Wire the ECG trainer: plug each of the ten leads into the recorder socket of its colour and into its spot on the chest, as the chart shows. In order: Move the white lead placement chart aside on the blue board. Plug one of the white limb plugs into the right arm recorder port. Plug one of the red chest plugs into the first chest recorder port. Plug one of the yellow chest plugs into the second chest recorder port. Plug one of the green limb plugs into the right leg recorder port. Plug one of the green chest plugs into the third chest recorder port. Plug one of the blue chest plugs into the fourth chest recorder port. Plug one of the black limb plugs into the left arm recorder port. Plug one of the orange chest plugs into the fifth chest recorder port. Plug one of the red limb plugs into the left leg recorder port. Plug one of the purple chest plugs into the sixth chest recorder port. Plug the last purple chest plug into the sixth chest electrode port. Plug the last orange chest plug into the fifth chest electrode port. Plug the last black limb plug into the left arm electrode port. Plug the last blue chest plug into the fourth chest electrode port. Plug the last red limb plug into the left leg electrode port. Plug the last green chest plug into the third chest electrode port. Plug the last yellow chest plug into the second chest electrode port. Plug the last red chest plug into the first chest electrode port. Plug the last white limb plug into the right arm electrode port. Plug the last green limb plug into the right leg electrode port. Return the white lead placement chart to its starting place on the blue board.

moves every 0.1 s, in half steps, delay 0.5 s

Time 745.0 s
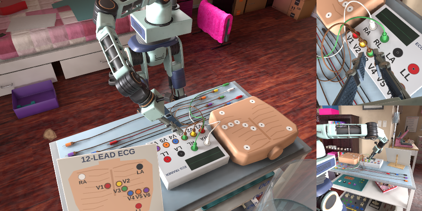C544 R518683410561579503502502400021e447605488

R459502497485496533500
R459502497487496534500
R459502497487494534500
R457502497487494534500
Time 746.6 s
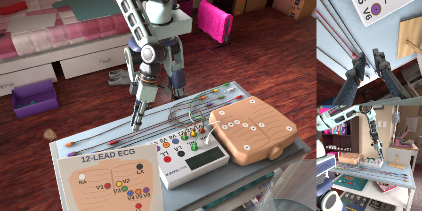C544 R477679408472592473530482406021e461565492

R448532498499496535500
R447552496498496533500
R449568494498496527500
R462568494499496516500
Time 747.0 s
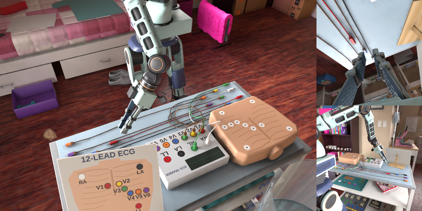C544 R466683408449580470538489408021e469567487

R481554494e499552485
R492530498499500502500e494530494
hold
hold
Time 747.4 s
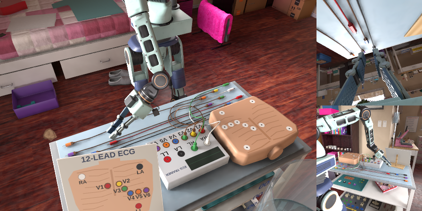C544 R454692408432565467542499409021e475576481

hold
R484506491
R466512483
R452520479
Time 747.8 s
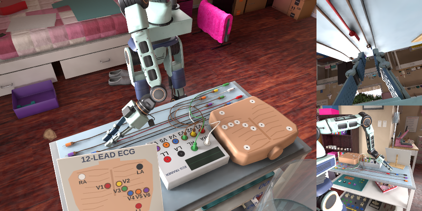C544 R450702407429561466543501410021e476587477

R453524477501500498500
R465530485
R482528492
R496518499
R500506500
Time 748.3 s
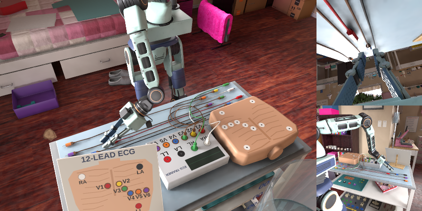C544 R446703405429561466543501410021e475589477

hold
R502500501500500500479
hold
hold
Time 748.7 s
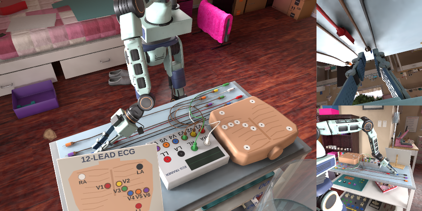C544 R439709401429562467543501410021e472596476

hold
hold
hold
hold
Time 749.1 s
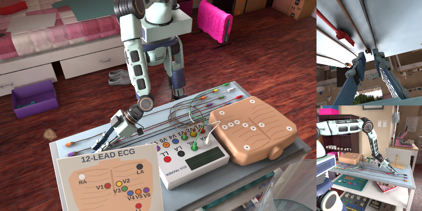C544 R439710401429562467543500410019e472596476

hold
R502474501500502494500
R508446502502504488500
R515420507505504478500
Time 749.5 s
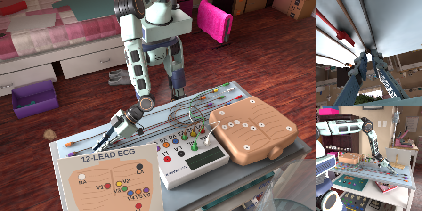C544 R439710401429562467543501410013e472596476

R522410509507506473500
R535412509506506468500
R549424511506506466500
R561442513505506466500e469452538
R567454513503506463500
